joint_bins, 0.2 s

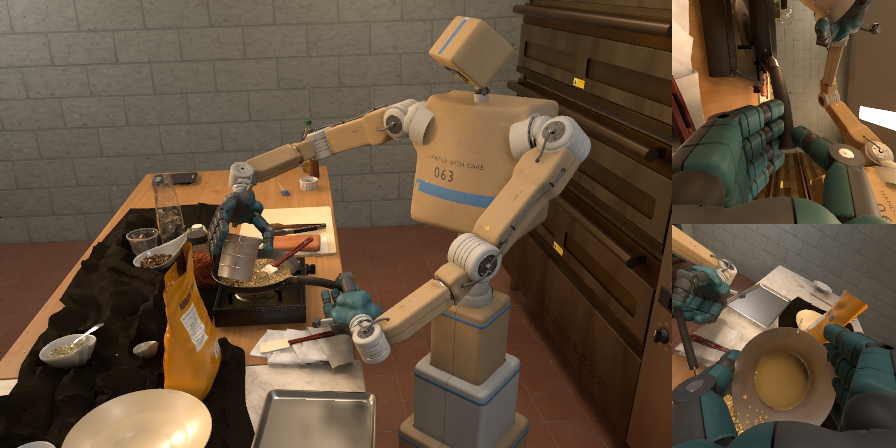R joints -5 70 89 133 -53 -11, 516 -444 280, 59 69 -42, 80 -48 35, 113, tips 0 -73 180, 43 65 183, 14 65 183, -14 65 183, -43 65 183. L joints 42 -11 29 -99 103 -113, 401 -184 166, -55 -83 0, -1 1 100, 8, tips 0 23 180, 43 -11 183, 14 -11 183, -14 -11 183, -43 -11 183. Torso joints 738. Camera 1466 777 953, -68 -62 -38, -67 75 -3

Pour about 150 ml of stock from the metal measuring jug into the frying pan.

124 122 124 147 128 96 160 128 128 128 128 128 128 128 128 128 128 128 128 128 128 128 128 128 128 128 128 128 0 128 128 128 128 128 128 128 128 128 128 128 128 128 128 128 128
